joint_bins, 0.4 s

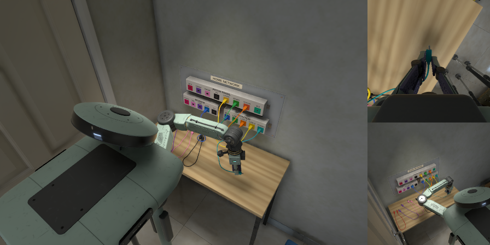R joints -36 96 78 124 -98 -90 -23, 592 -206 113, 7 -12 -99, -92 -40 -1, 12. Torso joints 588. Base. Camera -167 -499 1123, 59 48 -65, 59 -81 -6

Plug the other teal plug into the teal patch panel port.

122 168 89 131 96 103 54 0 128 128 128 128
